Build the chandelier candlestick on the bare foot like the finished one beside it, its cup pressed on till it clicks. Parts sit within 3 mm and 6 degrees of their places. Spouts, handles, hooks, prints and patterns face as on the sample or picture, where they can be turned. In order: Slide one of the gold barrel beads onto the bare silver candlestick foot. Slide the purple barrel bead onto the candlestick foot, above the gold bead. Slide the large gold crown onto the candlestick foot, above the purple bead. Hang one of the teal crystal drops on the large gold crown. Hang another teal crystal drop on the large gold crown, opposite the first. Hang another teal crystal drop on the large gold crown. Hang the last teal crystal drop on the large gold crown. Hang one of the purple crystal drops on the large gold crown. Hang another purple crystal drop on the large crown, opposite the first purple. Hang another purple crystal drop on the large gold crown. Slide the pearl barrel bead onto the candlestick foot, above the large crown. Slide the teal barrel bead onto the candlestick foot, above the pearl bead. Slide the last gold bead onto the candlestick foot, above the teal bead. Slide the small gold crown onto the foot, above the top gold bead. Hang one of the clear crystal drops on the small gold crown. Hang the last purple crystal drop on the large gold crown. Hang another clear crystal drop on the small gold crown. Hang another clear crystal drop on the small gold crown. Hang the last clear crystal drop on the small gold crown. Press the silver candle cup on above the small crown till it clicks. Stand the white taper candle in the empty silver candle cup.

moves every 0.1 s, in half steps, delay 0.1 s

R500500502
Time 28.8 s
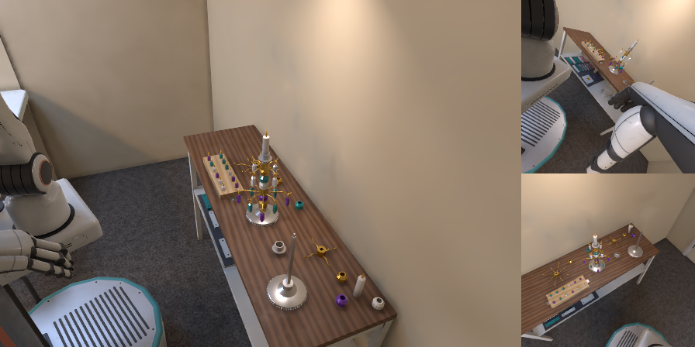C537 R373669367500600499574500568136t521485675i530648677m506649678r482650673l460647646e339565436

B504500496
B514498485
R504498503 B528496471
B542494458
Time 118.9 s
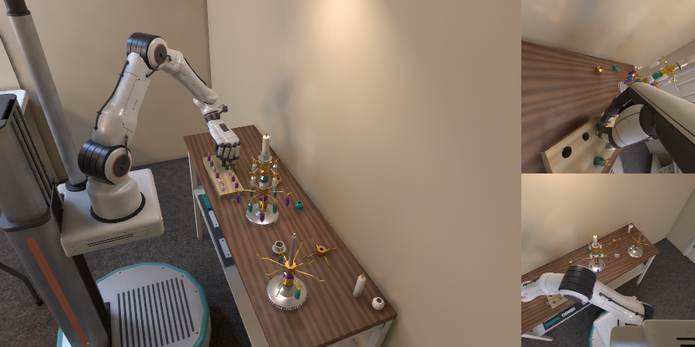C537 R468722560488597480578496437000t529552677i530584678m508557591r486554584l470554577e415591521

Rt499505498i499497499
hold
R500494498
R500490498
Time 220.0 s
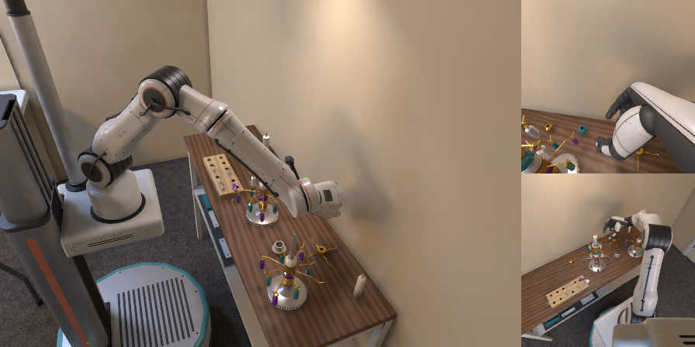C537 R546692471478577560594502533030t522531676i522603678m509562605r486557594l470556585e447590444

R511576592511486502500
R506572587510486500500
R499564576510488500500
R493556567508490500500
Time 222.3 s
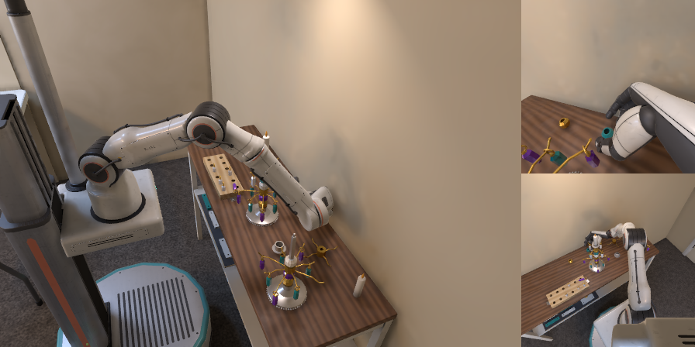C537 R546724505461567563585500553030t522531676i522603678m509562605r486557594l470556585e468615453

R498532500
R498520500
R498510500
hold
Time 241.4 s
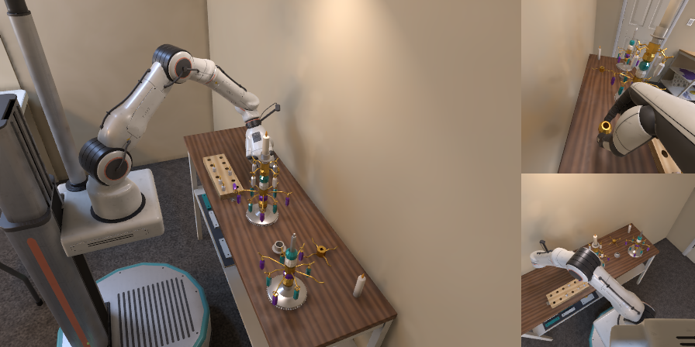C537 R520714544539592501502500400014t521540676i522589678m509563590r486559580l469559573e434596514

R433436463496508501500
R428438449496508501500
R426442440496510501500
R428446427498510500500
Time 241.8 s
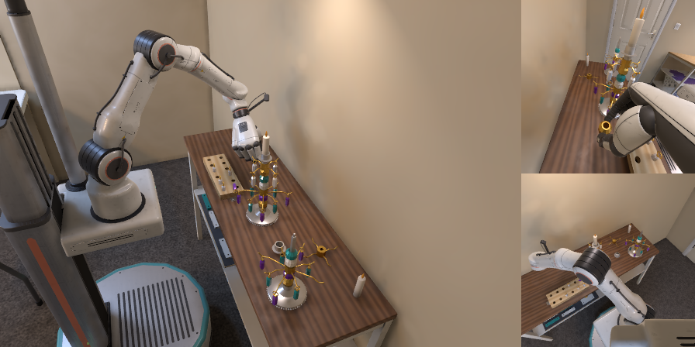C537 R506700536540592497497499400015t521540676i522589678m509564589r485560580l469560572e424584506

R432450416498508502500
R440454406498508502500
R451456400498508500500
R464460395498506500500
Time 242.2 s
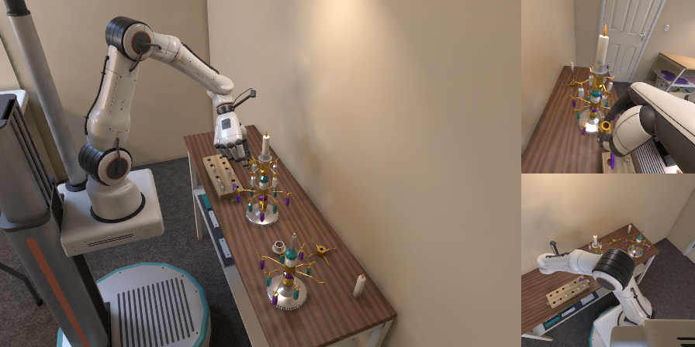C537 R491690519539592495492499400015t521540676i522589678m509564589r485560580l469560572e411572491

R473460389
R485462387498504500500
R495464385
R505468385
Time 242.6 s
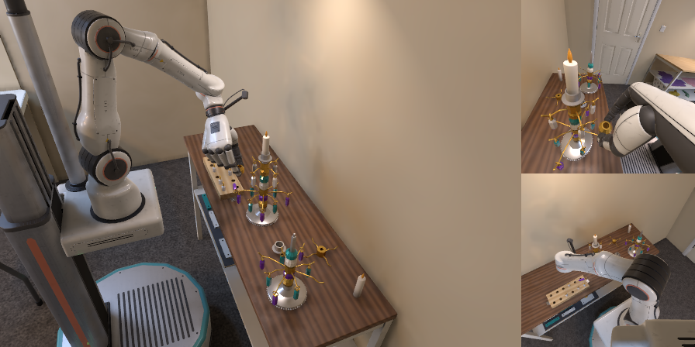C537 R485681496539592495489499401015t521540676i522589678m509564589r485560580l469560572e399566474

R513468385498502500500
R522470387
R530470388
R537472392498504498500
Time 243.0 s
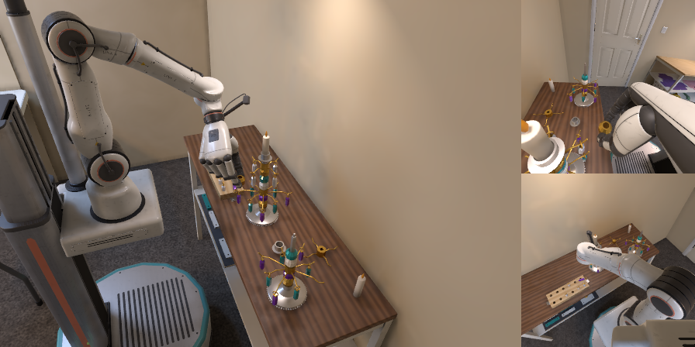C537 R488675472539592496489500401015t521540676i522589678m509564589r485560580l469560572e386565462

R544472395
R548474398
R551474400
R550476404498504498500
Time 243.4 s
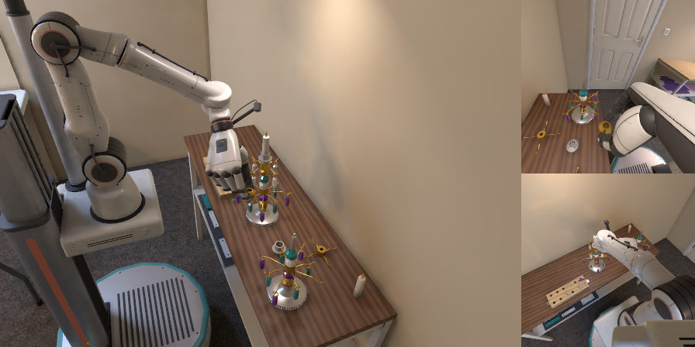C537 R497669449538592496488500401015t521540676i522589678m509564589r485560580l469560572e383565462

R550476408
R550478414
R549480419497502496500
R542482428
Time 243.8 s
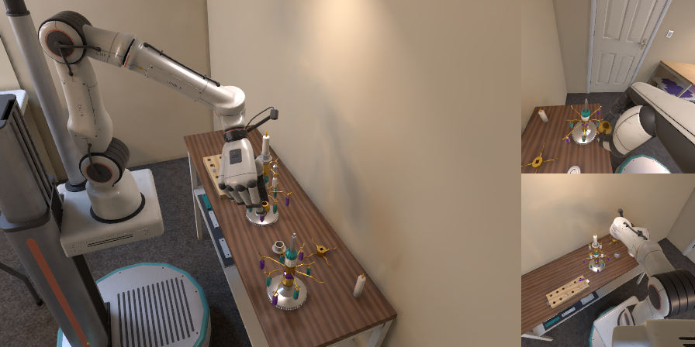C537 R507664430538592496487501401015t521540676i522589678m509564589r485560580l469560572e388565463

R540482435
R532486446498502498500
R524488458
R515492474498502498500
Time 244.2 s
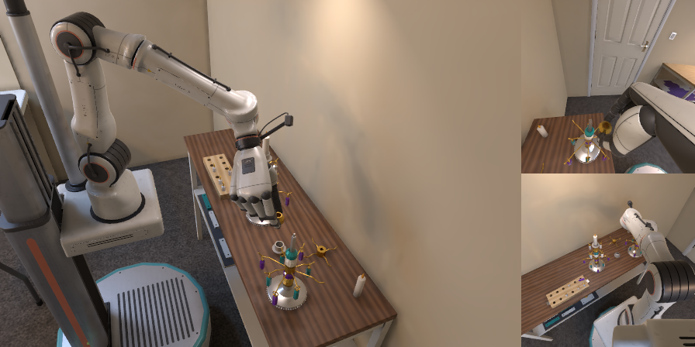C537 R516661416539592495486501401015t521540676i522589678m509564589r485560580l469560572e395565463

R508496488
R503498495
hold
hold
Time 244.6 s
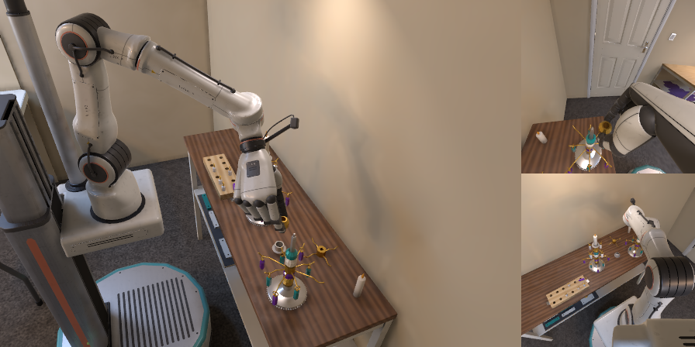C537 R518660412539592494486500401015t521540676i522589678m509564589r485560580l469560572e398565462

hold
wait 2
R498500502
hold
hold
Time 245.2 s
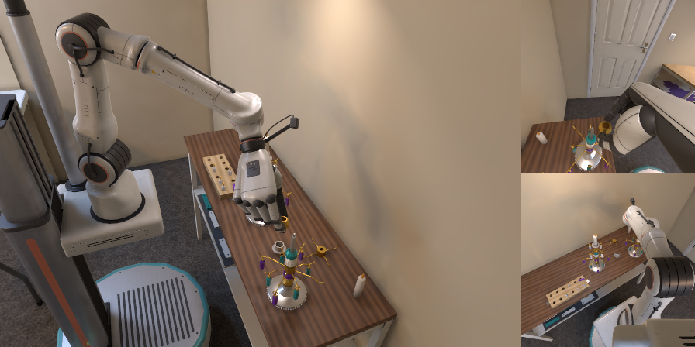C537 R518660413539592494486500401015t521540676i522589678m509564589r485560580l469560572e398565462

hold
R502498500
R506500499
R514502497500500498500
R521502494
R527504492499500496500
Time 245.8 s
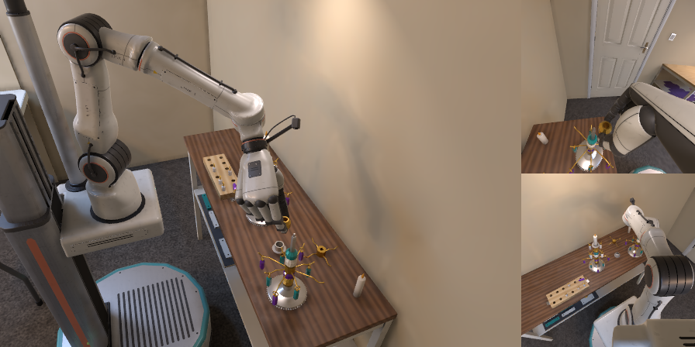C537 R520660412540592494486500401015t521540676i522589678m509564589r485560580l469560572e399566462

R527506492
R520512496
R512516498500500498500
R504524499
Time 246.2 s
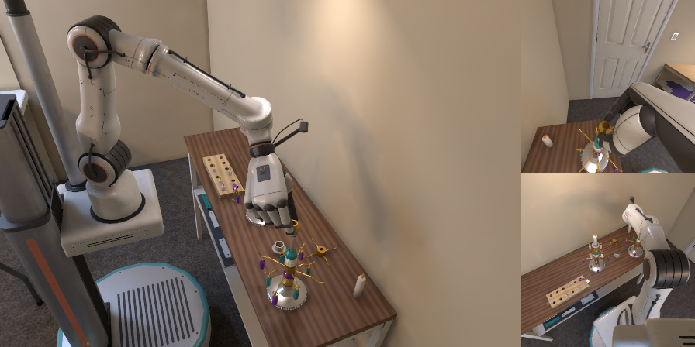C537 R525662411541591494486500401015t521540676i522589678m509564589r485560580l469560572e405566461

R500530500
R498536500
R498544500
R498550500
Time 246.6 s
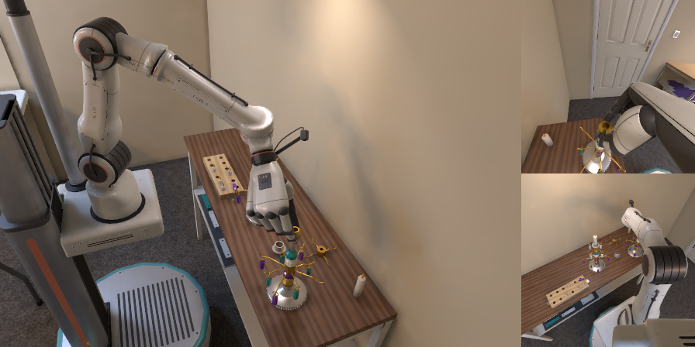C537 R526668411541591494486500401015t521541676i522589678m509564589r485560580l469560572e408567461

R500546500
R498534500
R498522500
R498512500
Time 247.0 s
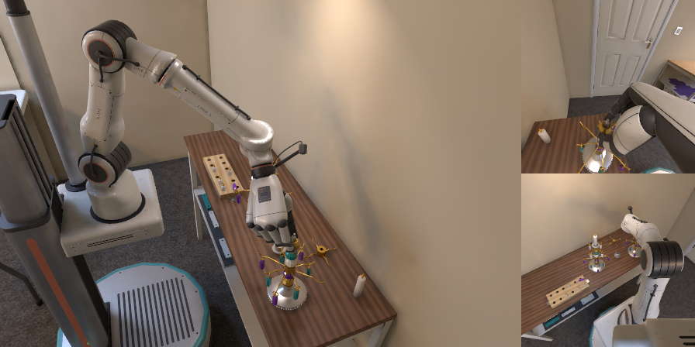C537 R526678410541591494486500401015t521540676i522589678m509564589r485560580l469560572e413568460

R498504500
R498500500
hold
hold
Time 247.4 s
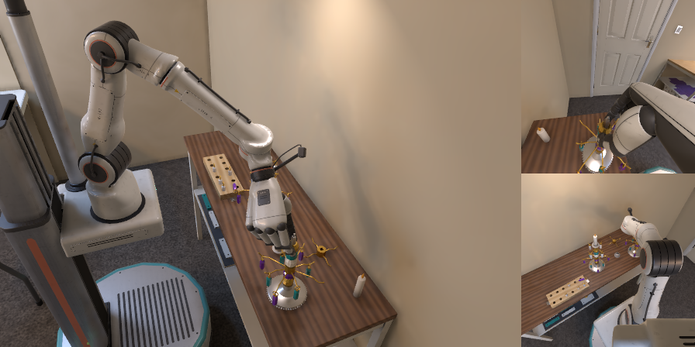C537 R526680411542591494486500401015t521540676i522589678m509564589r485560580l469560572e414569460

Rt500507499i501492498
Rt500499500i500499500
Ri500501500
Rt500499500i500502500
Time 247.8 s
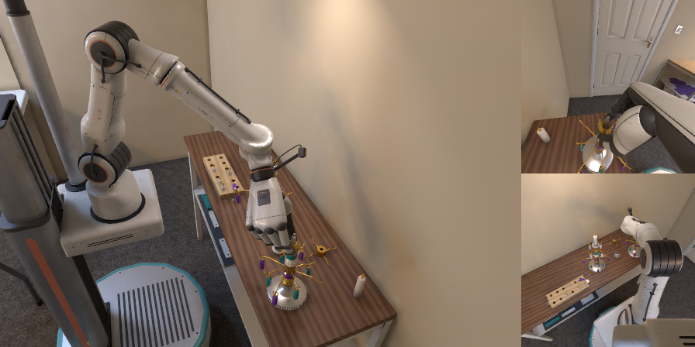C537 R526680411541591494486500401017t521539677i521590679m509564589r485560580l469560572e414569460

Rt500499500i500502500
Rt500498500i499503500
Rt501493500i500509500m500497504r500500504l501498504
Rt501494500i500507500m500499505r500498505l500498504
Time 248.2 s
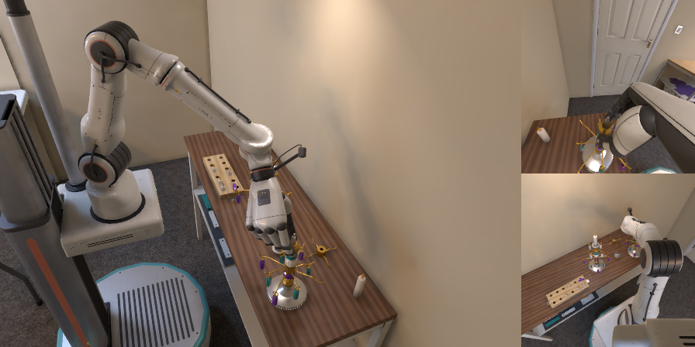C537 R526680411541591494486500401020t521537677i521593679m509564589r485560580l469560572e414569460

Rt500497500m500498510r501496506l501497508
Rm500499510r500498508l500499505
Rt500501500m500499508l500500505
Rm500500506r500501505l501500502
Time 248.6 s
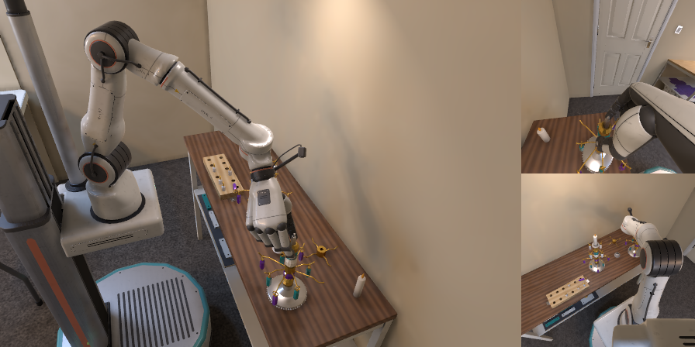C537 R526680411541591494486500401027t521533677i521600679m509561601r486557589l469557580e414569460

R498498500i500500499r500500503l501500502
R496494501r500500503l501500502
R494490501l500500502
R492484502l500499502
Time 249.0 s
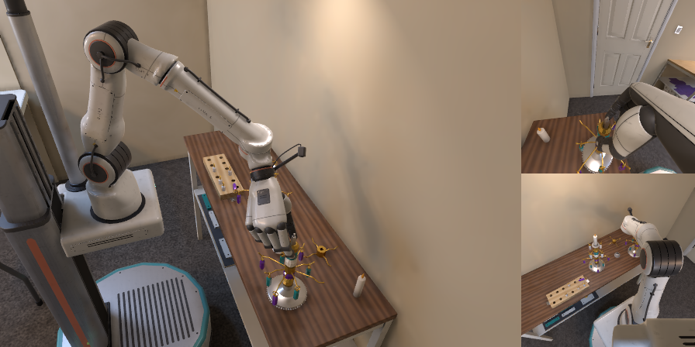C537 R526680411542591494486500401026t521533677i522600678m509561605r486557593l469557583e413568460

R488476502l501499501
R484466501l501499501
R479464506
R473470516501498504500
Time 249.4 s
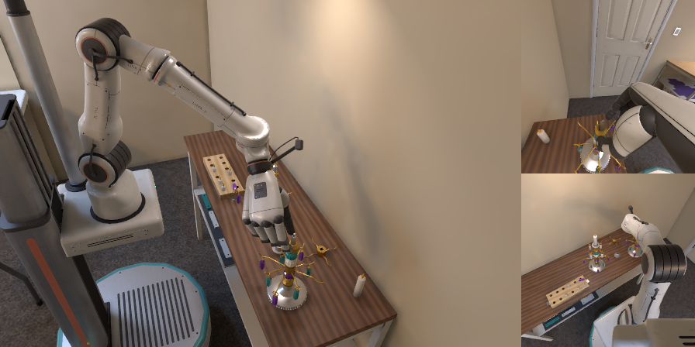C537 R523674411542591494485500401026t521533677i522600678m509561605r486557594l470556584e409567461

R469480529499492506500
R471490539498488509500
R483504548498484511500
R500518557499480513500
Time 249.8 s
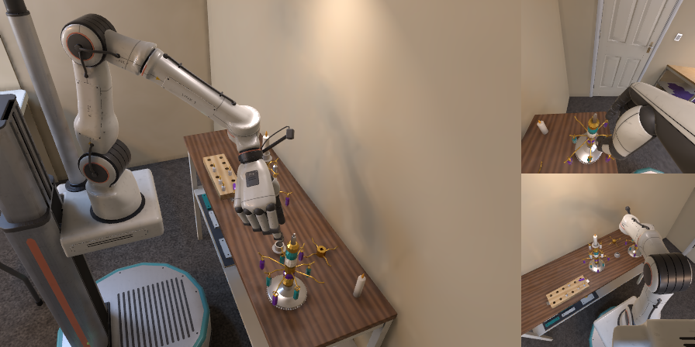C537 R517671418538593495492498400026t521533677i522600678m509561605r486557594l470556585e401566462

R517532562499474515500
R535544562499468516500
R553552559499466516500
R569562555499462516500
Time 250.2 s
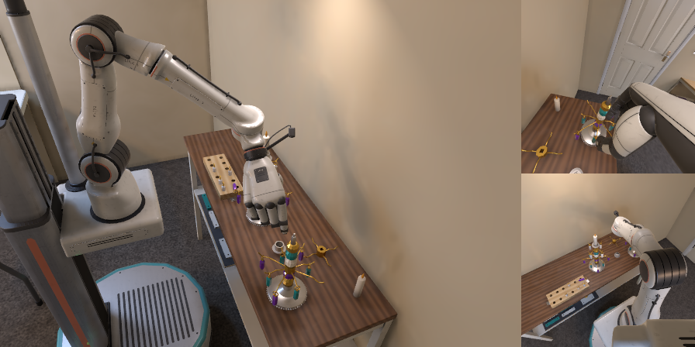C537 R522679432527596500513496401026t521533677i522600678m509561605r486557594l470556585e405566463

R576570550497460517500
R583576544497460515500
R584578540497462513500
R582578532496464511500
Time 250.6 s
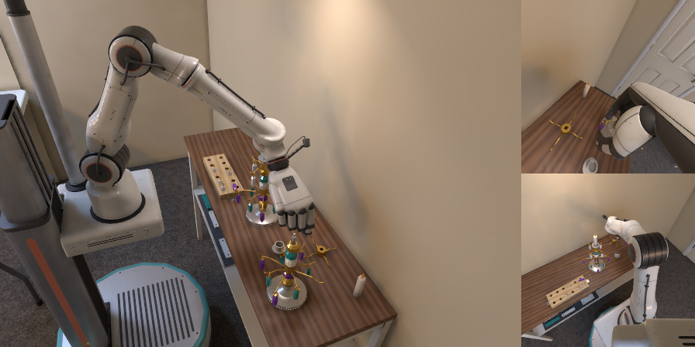C537 R538695442513599503541497409026t521533677i522600678m509561605r486557594l470556585e424572465

R575574527496466509500
R566570521495468507500
R555562517497474505500
R543552512497480505500
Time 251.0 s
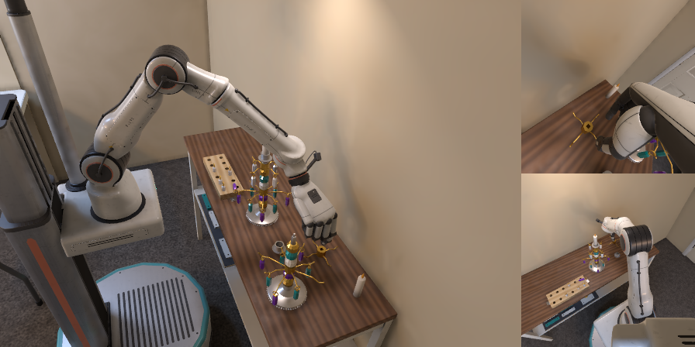C537 R553711448503600501563499422026t521533677i522600678m509561605r486557594l470555585e443583466

R528534506498486500500
R515518503500492498500
R506506499500496498500
hold
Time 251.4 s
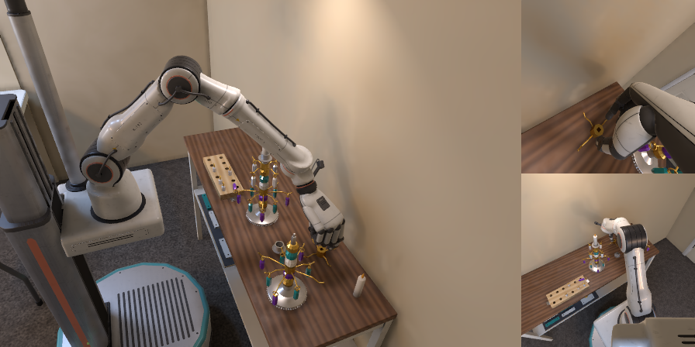C537 R558718450500600500569500428026t521533677i522600678m509561605r486557594l470555585e450590466

hold
hold
hold
R498502500
R498508500
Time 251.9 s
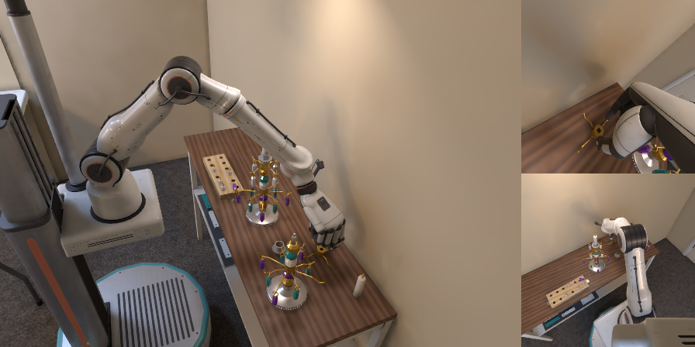C537 R559718450501600500570499428026t521533677i522600678m509561605r486557594l470555585e451590466

R498520500
R500532498
R500536498
R498532500
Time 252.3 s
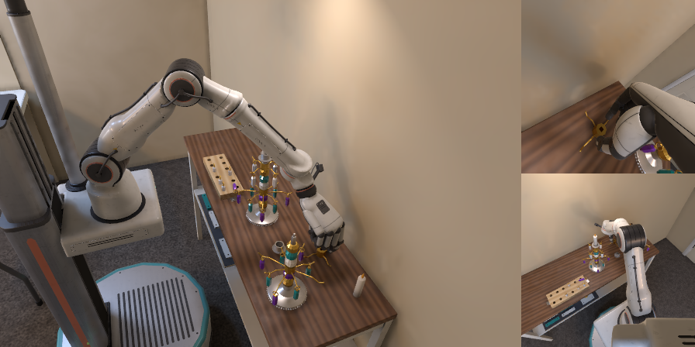C537 R559723449500600500570499428026t521533677i522600678m509561605r486557594l470555585e453592466

R498522500
R498510500
hold
hold
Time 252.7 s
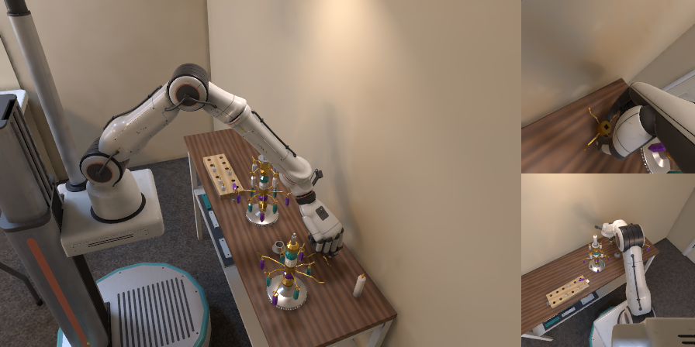C537 R559728449501600500570499428026t521533677i522600678m509561605r486557594l470555585e455595466

hold
Rt500505500i500496500
hold
hold
Rt500504500i500496500
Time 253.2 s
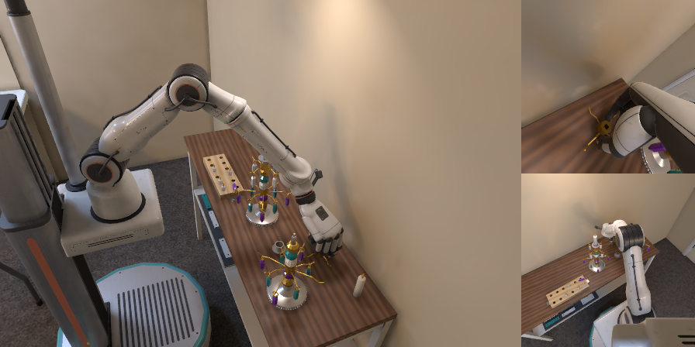C537 R559728450501600500570499428021t521537677i522597678m509561605r486557594l470555585e455595466

Rt500504500
Ri500496500
Rt500504500i500496500
Rt500504500
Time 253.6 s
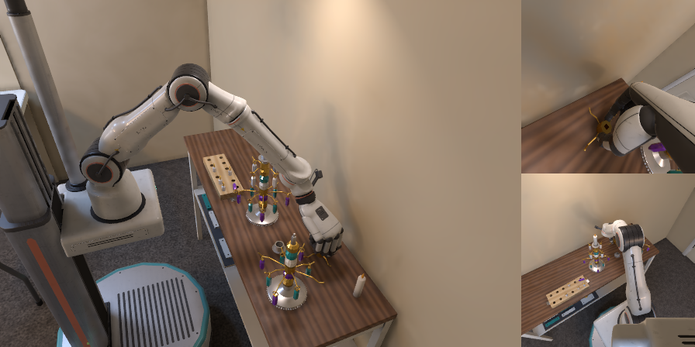C537 R559728450501600500570499428015t522541677i522594678m509561605r486557594l470555585e455595466

Ri500496500
Rt500503499i500497499
Rt501512496i502487496m500500497r500500497l500500497
Rt502521493i503479493m500499495r500500496l501500496
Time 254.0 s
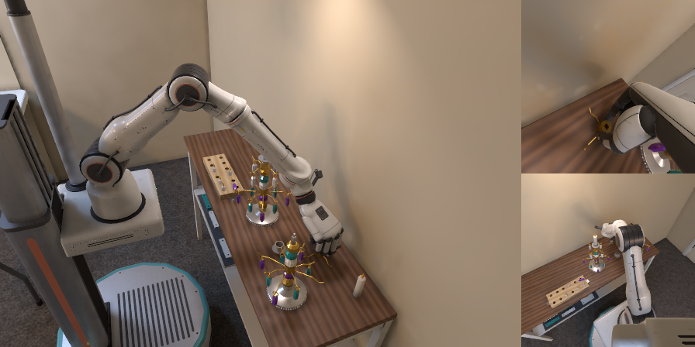C537 R559728450501600500570499428012t522543677i522591678m509561605r486557594l470555585e455595466

Rt502523493i503477493r500500496l501501496
R498494500m500500495r500500496l501501496
R498488500i503478493m500500495r500500496l501501496
R498480500t502523493r500501496
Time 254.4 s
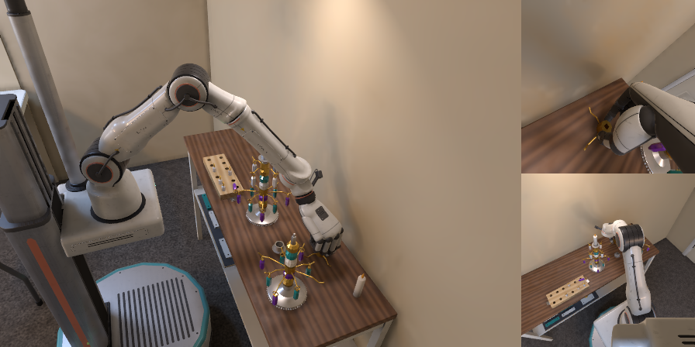C537 R559728450501600500570499428009t522545676i522589678m509561600r486557589l470556580e455595466

R498472500m500500496r500501496l500501497
R500464500m500500496r500501496l500501497
R496454499
R489444496m500501496r500501496l500501497
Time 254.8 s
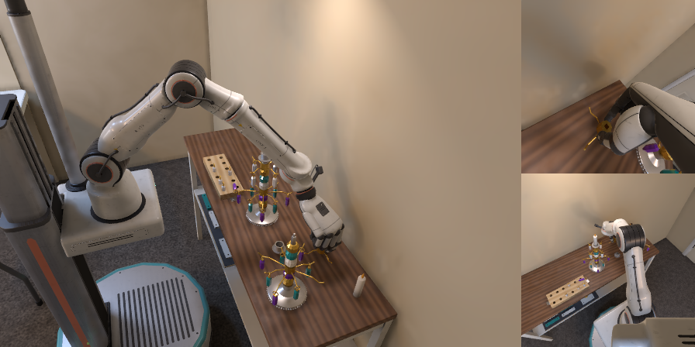C537 R559723450501600500570499428009t522545676i522589678m510561594r486558584l470558576e453592466

R482432491
R474420485
R465410481m499502498r499502499l500501499
R460402474
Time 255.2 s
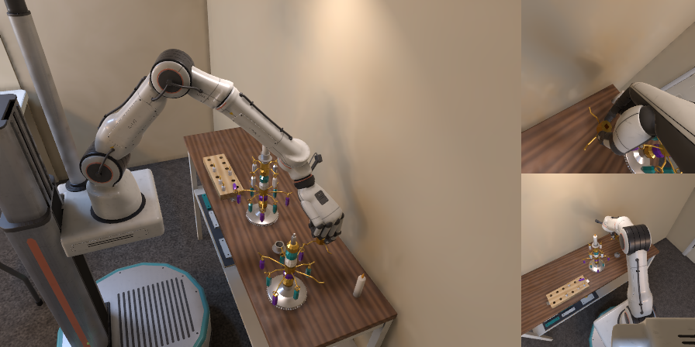C537 R555709448501600499570499428010t522545676i522589678m510562590r486558581l469559573e444584465

R454400467
R451398461r500502499
R450400457
R447404452498498502500
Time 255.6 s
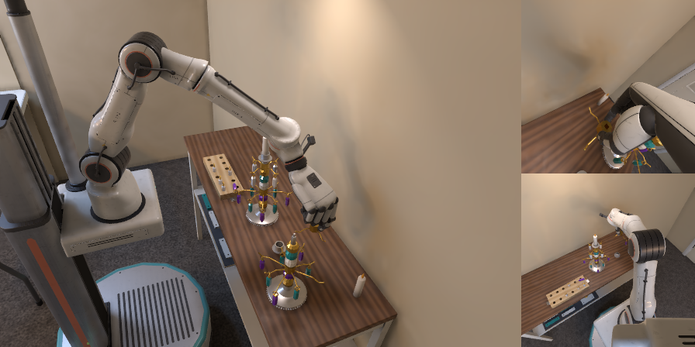C537 R546687441502600499570498428011t522545676i522589678m509564589r486560580l469560572e428574463

R444408446
R444418444500498502500
R445428442
R445442440
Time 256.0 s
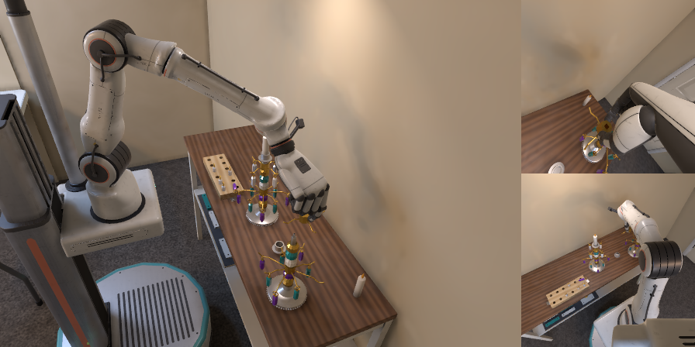C537 R535668430502600499571498429011t522545676i522589678m509564589r486561579l469560572e411568461

R449458443
R453472442
R461486449
R470496455500502502500
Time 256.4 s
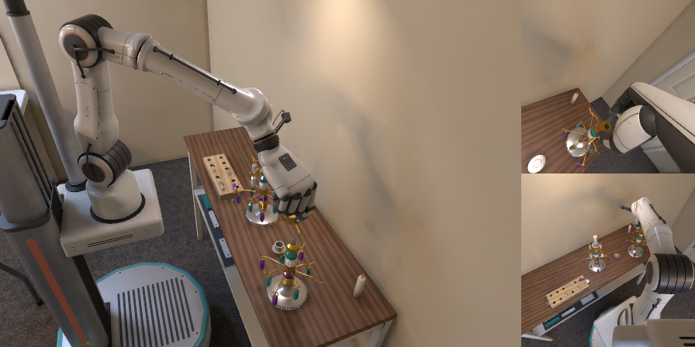C537 R524659418501600499571499429011t522545676i522589678m509564589r486561579l469560572e399566461

R479504470
R488504482
R494502493
hold
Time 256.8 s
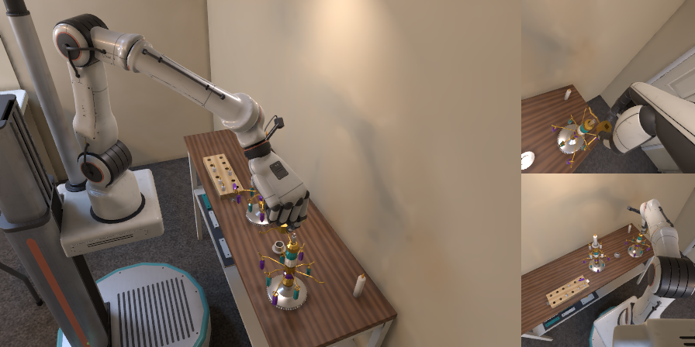C537 R519659411501600500570500429011t522545676i522589678m509564589r486561579l469560572e397565461

hold
hold
R502498500
R506498501
R515500501498500500500
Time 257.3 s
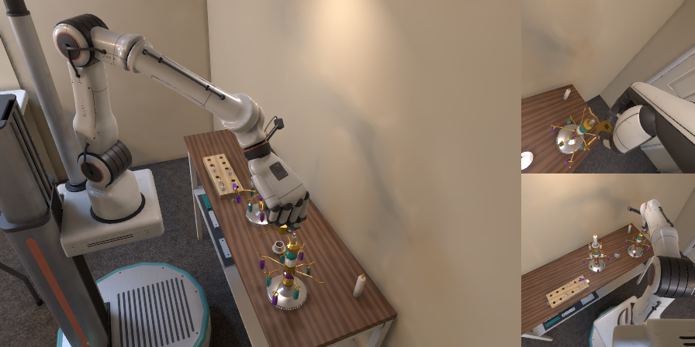C537 R519659410501600500570499429011t522545676i522589678m509564589r486561579l469560572e398565460

R523504501
R527508505
R529510504500500500500
R521514502
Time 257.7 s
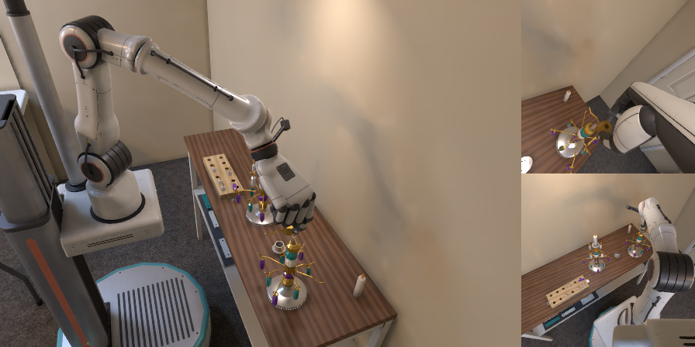C537 R524660410500600499570499429011t522545676i522589678m509564589r486561579l469560572e402566459

R510518500500500500500
R502524502
R498528500
R498528500t501522493
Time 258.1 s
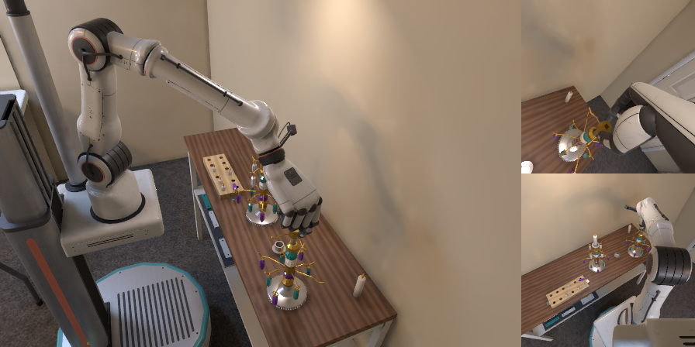C537 R527664411499600499570500429011t522545676i522589678m509564589r486561579l469560572e406567458

R498526500
R498524500
R498516500
R498508500
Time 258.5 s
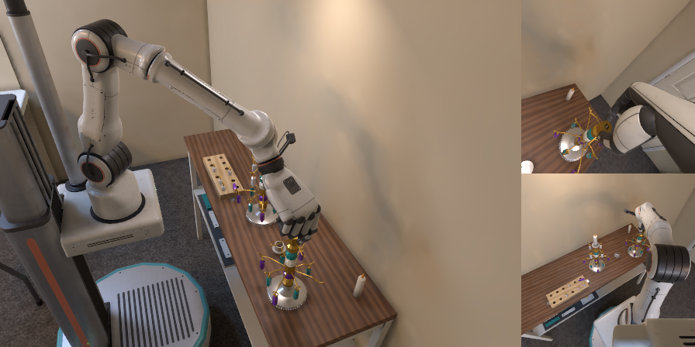C537 R527671411499600499570500429011t521545676i522589678m509564589r486561579l469560572e408567458

R498504500
hold
hold
Rt501511497i502489497
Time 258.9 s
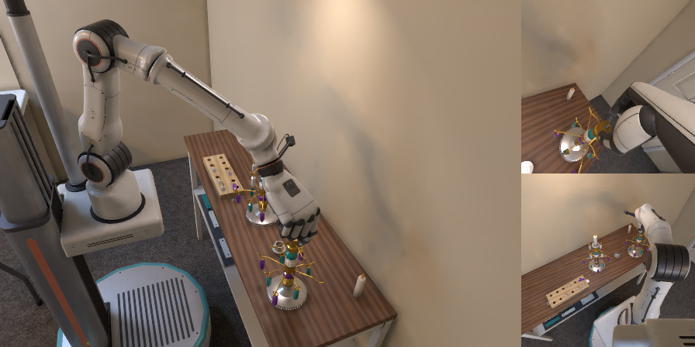C537 R527672411500600499570499429011t521545676i522589678m509564589r486561579l469560572e409567458

Rt500499500i500499500
Ri500501500
Rt500499500i500502500
Rt500499500i500502500
Rt500498500i500502500
Rt500492500i500507500m500498506r500497504l501498504
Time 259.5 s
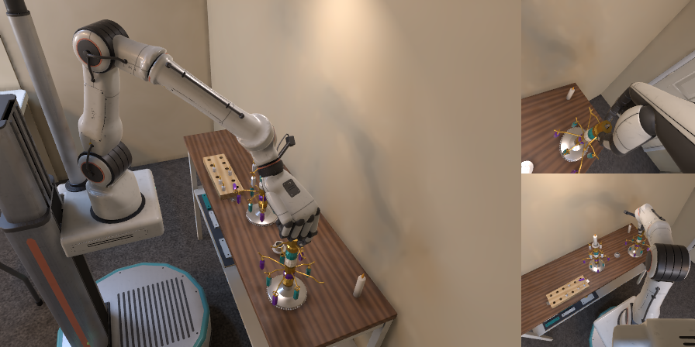C537 R527672411500600499570499429014t521542676i522592678m509564589r486561579l469560572e409567458

Rt500493500i500506500m500499506r500496505l500498504
Ri499504500m500498511r500497510l501497508
Rm500500507l500499505
Rm500501506r500499505l501500505
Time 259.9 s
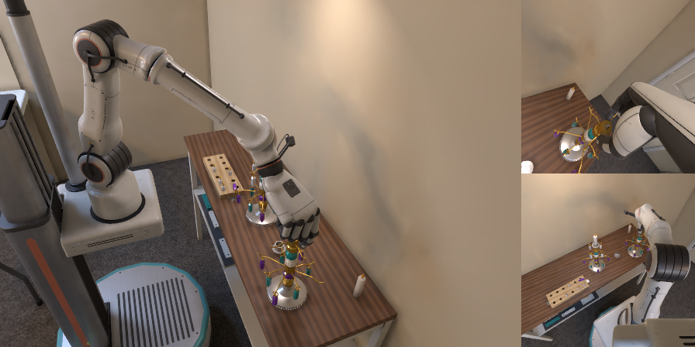C537 R527672411500600499570500429024t521535676i522598678m509562596r486557585l469557577e409567458

R498494500i500499500m500500503r500500503l500500502
R498488500m500500503r500500503l500500502
R500480500i500499500m500500503r500500503l500500502
R500472500m500500503l501500502
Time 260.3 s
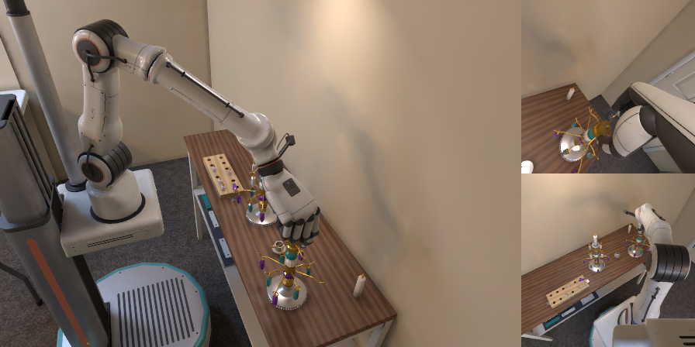C537 R527671411500600499570500429024t521535676i521599678m509562602r486557591l469557582e408567458

R498464500m500500503
R495460507l501499501
R491460514498502500500
R483466528498506500500l500499501
